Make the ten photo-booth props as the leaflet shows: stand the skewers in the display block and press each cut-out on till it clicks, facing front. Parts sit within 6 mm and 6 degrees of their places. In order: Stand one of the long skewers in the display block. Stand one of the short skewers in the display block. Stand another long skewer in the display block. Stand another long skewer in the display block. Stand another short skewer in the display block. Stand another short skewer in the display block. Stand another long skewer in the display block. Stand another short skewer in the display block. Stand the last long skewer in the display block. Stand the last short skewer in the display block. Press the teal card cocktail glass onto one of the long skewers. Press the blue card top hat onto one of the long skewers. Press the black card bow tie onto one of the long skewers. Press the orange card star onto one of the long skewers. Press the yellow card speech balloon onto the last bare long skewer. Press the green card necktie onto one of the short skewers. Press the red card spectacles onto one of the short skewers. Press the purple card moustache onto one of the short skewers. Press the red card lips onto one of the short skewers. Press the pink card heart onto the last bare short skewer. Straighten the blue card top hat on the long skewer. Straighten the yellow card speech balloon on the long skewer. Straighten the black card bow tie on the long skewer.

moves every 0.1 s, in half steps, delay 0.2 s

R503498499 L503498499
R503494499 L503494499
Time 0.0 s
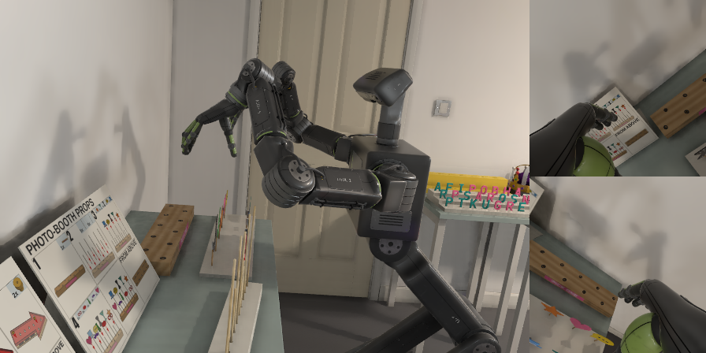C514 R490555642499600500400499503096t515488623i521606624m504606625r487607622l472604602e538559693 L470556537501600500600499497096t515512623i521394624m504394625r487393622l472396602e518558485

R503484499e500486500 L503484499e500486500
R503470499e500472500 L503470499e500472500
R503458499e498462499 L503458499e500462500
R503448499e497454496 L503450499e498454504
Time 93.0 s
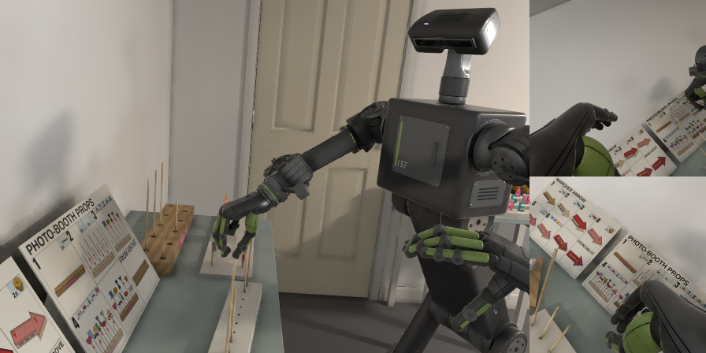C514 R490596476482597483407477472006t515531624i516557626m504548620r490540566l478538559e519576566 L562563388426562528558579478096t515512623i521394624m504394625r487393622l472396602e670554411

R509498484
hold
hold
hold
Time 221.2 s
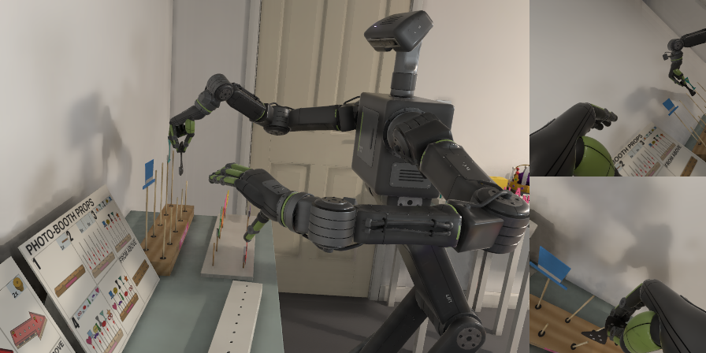C514 R441567600497600500400497509000t515540624i523550626m507552625r490543556l478541551e516547652 L492563454443562554545579458096t515512623i521394624m504394625r487393622l472396602e601554433

R448442558
R459454551500504500500
R472468535
R484480521
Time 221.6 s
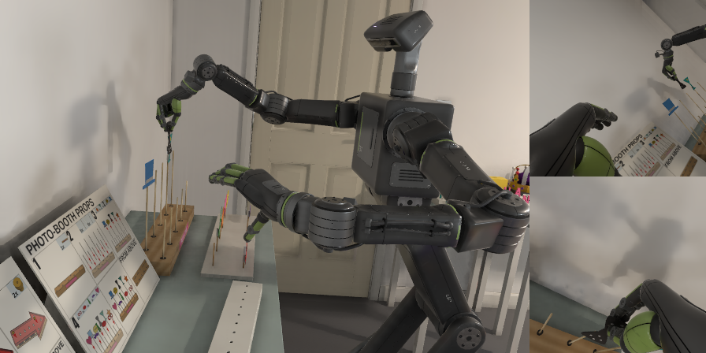C514 R427552615498600500401498513000t515540624i523550626m507552625r490543556l478541551e513537649 L492563454443562554545579458096t515512623i521394624m504394625r487393622l472396602e601554433

hold
hold
hold
hold
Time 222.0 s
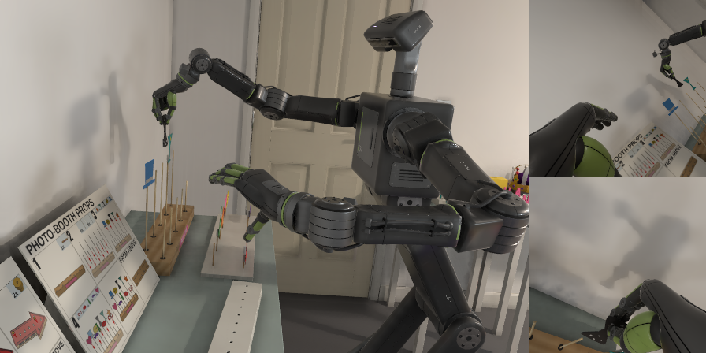C514 R423549618498600500401498514000t515540624i523550626m507552625r490543556l478541551e512533646 L492563454443562554545579458096t515512623i521394624m504394625r487393622l472396602e601554433

R504510502500498504500
R505522498501494507500
R508530498501490507500
R508534498501490507500
R506532501
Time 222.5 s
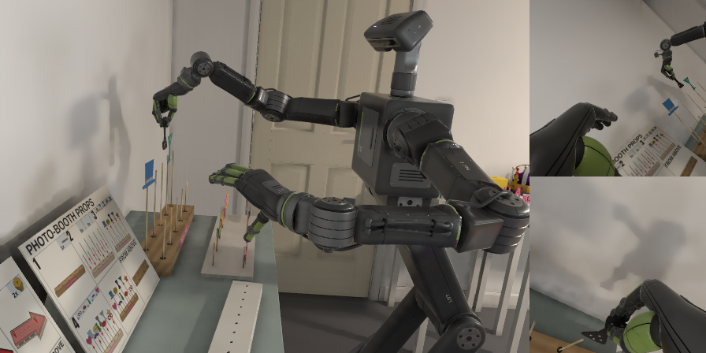C514 R424552618495600500401495512000t515540624i523550626m507552625r490543556l478541551e513536649 L492563453443562554545579458096t515512623i521394624m504394625r487393622l472396602e601554433

R504526502501498503500
R502514501
hold
hold
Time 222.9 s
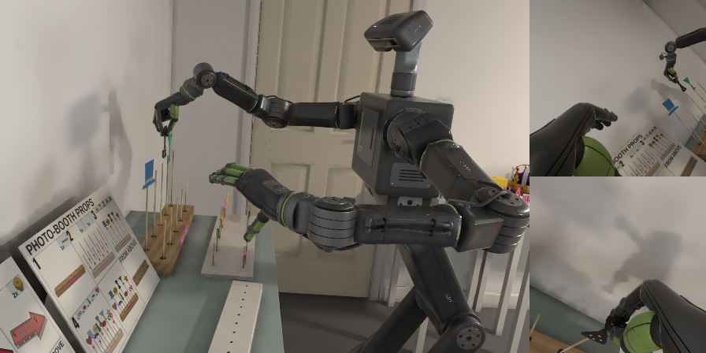C514 R424559617491600501401491507000t515540624i523550626m507552625r490543556l478541551e515541652 L492563454443562554545579458096t515512623i521394624m504394625r487393622l472396602e601554433

hold
R504504502
R504510502
R502514501
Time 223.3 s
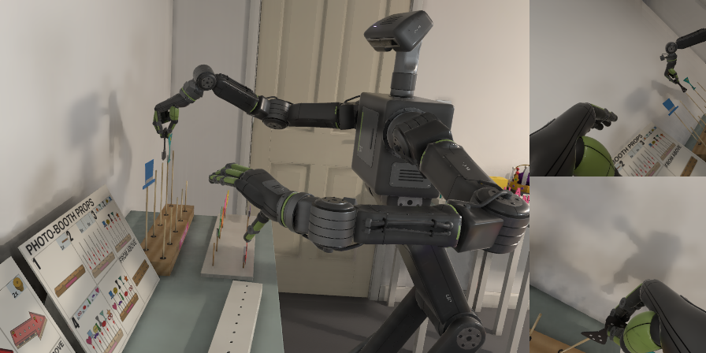C514 R424560617491600501401491507000t515540624i523550626m507552625r490543556l478541551e515542652 L492563453443562554545579458096t515512623i521394624m504394625r487393622l472396602e601554433

R502514501
R504514502
R503514504
hold
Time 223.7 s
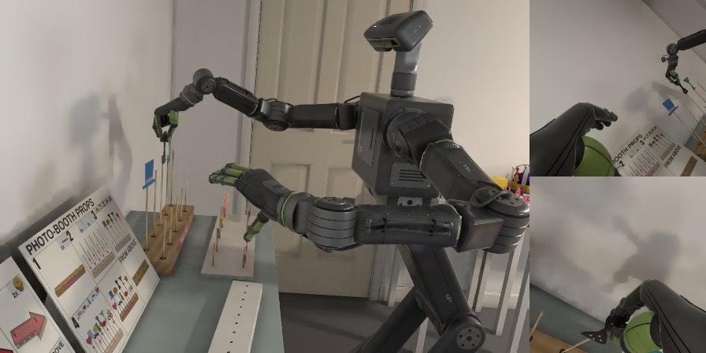C514 R424563617491600501401491507000t515540624i523550626m507552625r490543556l478541551e515543652 L492563454443562554545579458096t515512623i521394624m504394625r487393622l472396602e601554433

hold
R504498502
Ri499494497
hold
R501502503
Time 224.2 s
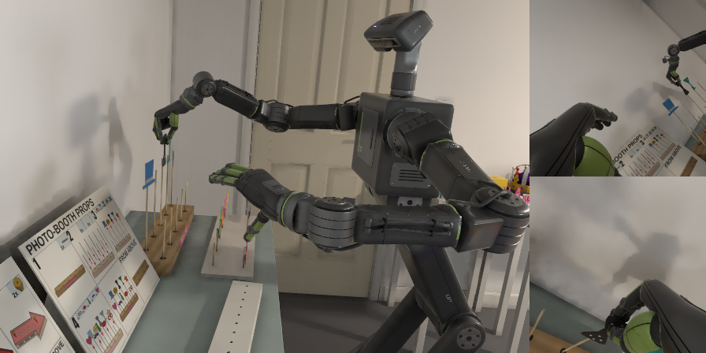C514 R424565617491600501401491507000t515540624i523550626m507552625r490543556l478541551e515544653 L492563454443562554545579458096t515512623i521394624m504394625r487393622l472396602e601554433

R501506503
R501510503
R501510503
R500510504e503498504
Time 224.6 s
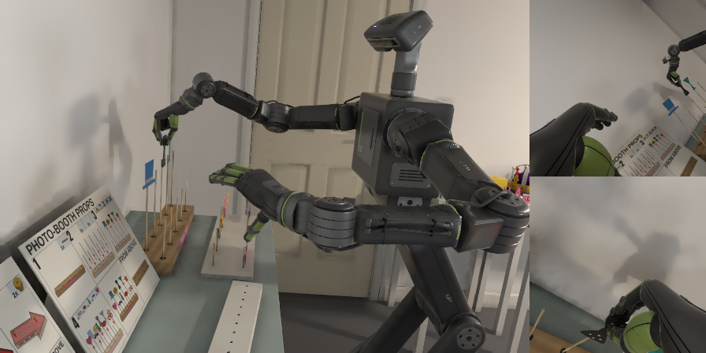C514 R424566617491600501401491507000t515540624i524551625m507552625r490543556l478541551e516545653 L492563454443562554545579458096t515512623i521394624m504394625r487393622l472396602e601554433

R503510504
R503508504
hold
R501498503
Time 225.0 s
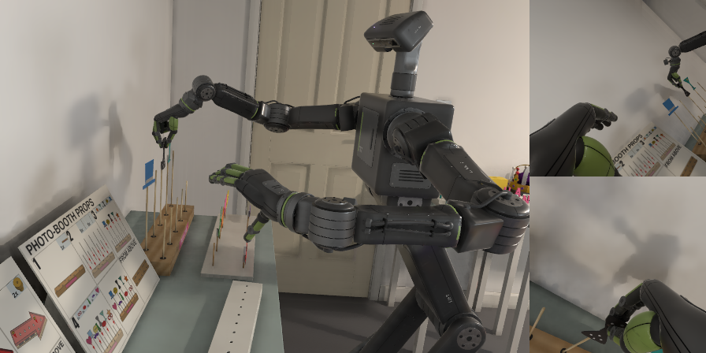C514 R424568617491600501401491507000t515540624i524551625m507552625r490543556l478541551e516545653 L492563454443562554545579458096t515512623i521394624m504394625r487393622l472396602e601554433

hold
hold
R504498502
hold
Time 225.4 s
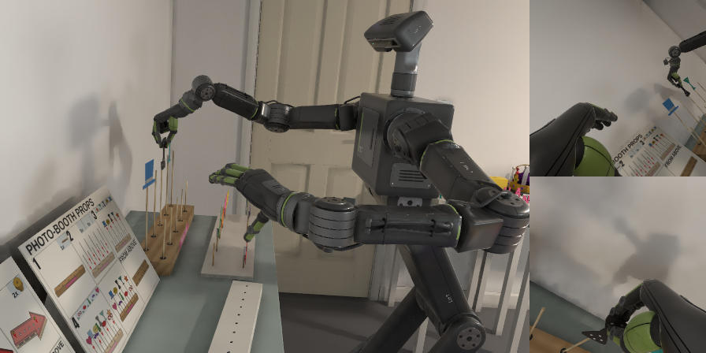C514 R424568617491600501401491507000t515540624i524551625m507552625r490543556l478541551e516545653 L492563454443562554545579458096t515512623i521394624m504394625r487393622l472396602e601554433

hold
R502496505495496497500
R499494506490492493500
R499494506494494494500
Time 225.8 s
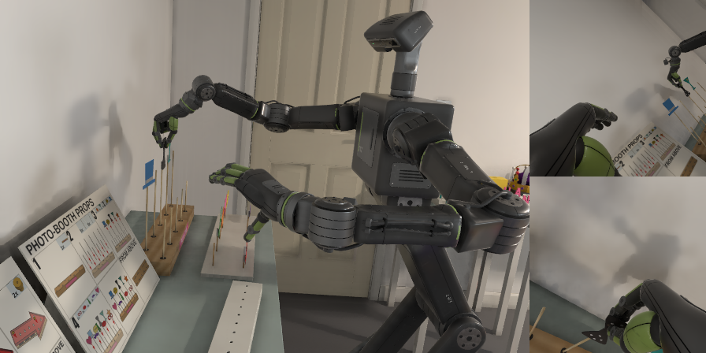C514 R424568617491600501401491507000t515540624i524551625m507552625r490543556l478541551e516545653 L492563454443562554545579458096t515512623i521394624m504394625r487393622l472396602e601554433

hold
R504500502
R504502502
R504502502
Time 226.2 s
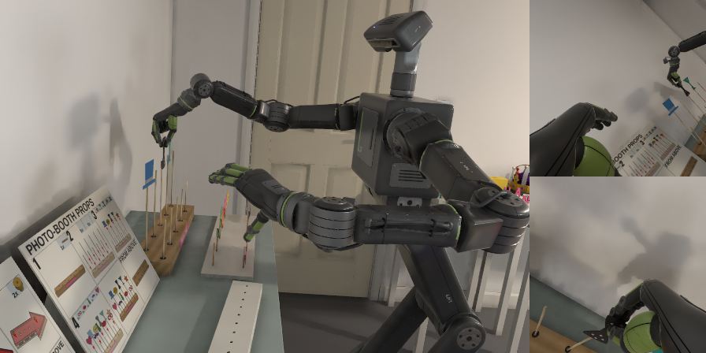C514 R423567618495600497400495504000t515540624i524551625m507552625r490543556l478541551e515544653 L492563454443562554545579458096t515512623i521394624m504394625r487393622l472396602e601554433

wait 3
Rt502510497i498495498m499496498
Rt501503499i499498499m500499499
Rt500499500i500501500m500501500
Rt500497500i500503500m500503500
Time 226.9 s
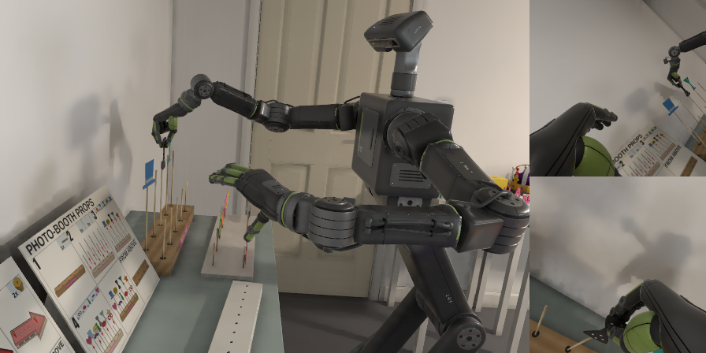C514 R424568617495600497400495504000t515540624i524551625m507552625r490543556l478541551e516544653 L492563454443562554545579458096t515512623i521394624m504394625r487393622l472396602e601554433

Rt500495500i500505500m500505500
Rt500490500i500512500m500511500r500498504l500500503
Rt500494500i500509500m500508500l500499503
Rr500498507l501498506
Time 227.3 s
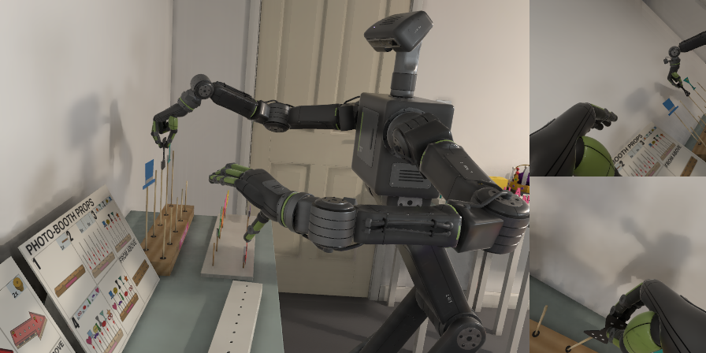C514 R424568617495600497400495504001t515537624i524553625m506554625r490543556l478541551e516545653 L492563454443562554545579458096t515512623i521394624m504394625r487393622l472396602e601554433

R503494504r500500504l500499503
R501478503r500500503
R501460503r500500502l500500502
R504444502r500500502
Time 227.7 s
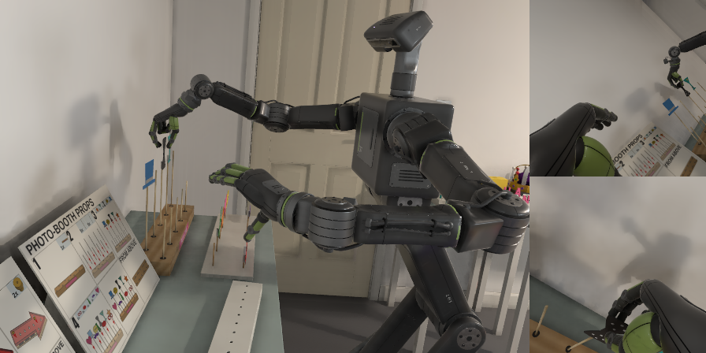C514 R424568617495600497400495504018t515530624i524563625m506563625r490541562l478540556e516544653 L492563454443562554545579458096t515512623i521394624m504394625r487393622l472396602e601554433

R508438502r500500502
R522454501r500500502l501500502
R538480500500498500500
R555514503r500499501
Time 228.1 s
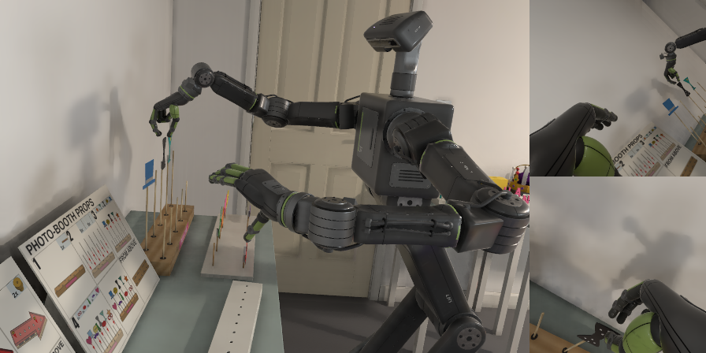C514 R424557618495600497400495504018t515530624i524563625m506563625r490541564l478540558e514539652 L492563454443562554545579458096t515512623i521394624m504394625r487393622l472396602e601554433

R569538503
R576556502500498500500e540538556
R581566501
R581572501501498498500
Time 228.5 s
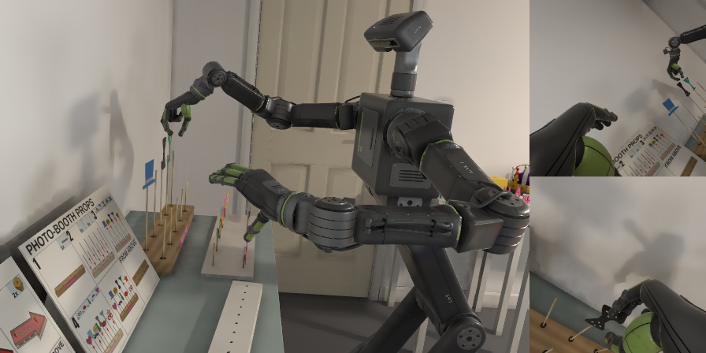C514 R435559617494600497400495503018t515530624i524563625m506563625r490540566l479540559e519544660 L492563454443562554545579458096t515512623i521394624m504394625r487393622l472396602e601554433

R578574499503498499500
R575578500
R572578500500498500500
R570580501
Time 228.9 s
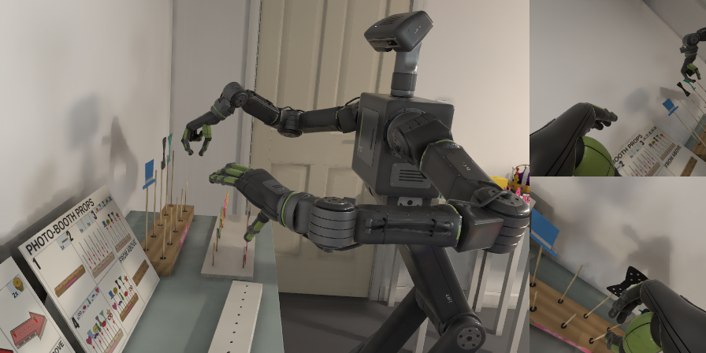C514 R452574617494600499400494502018t515530624i524563625m506563625r490540566l479540559e530552671 L492563454443562554545579458096t515512623i521394624m504394625r487393622l472396602e601554433

R568580500500498500500
R561578501
R550572500501498498500
R531554501
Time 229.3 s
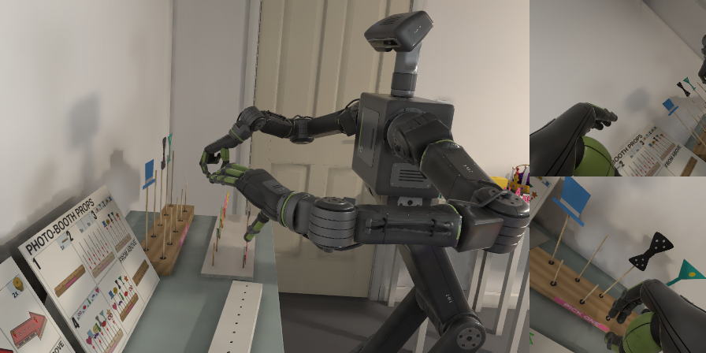C514 R467592617493600499400493501018t515530624i524563625m506563625r490540566l479540559e541559679 L492563454443562554545579458096t515512623i521394624m504394625r487393622l472396602e601554433

R518536501e511504506
R508518502
R504504502502498501500
hold
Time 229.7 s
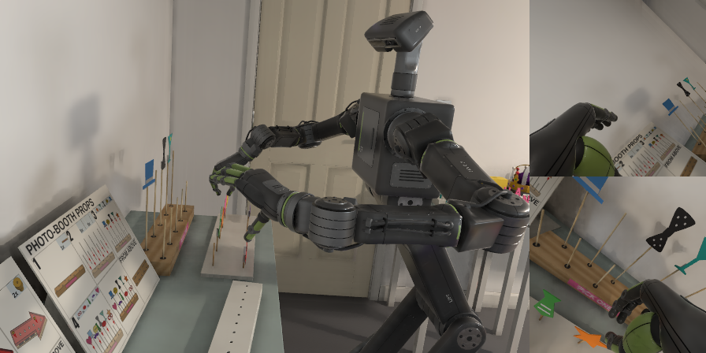C514 R474605617494600499400494500018t515530624i524563625m506563625r490540566l479540559e547563681 L492563454443562554545579458096t515512623i521394624m504394625r487393622l472396602e601554433

R501498503500500500500
R501500503
R501510503
R503526504
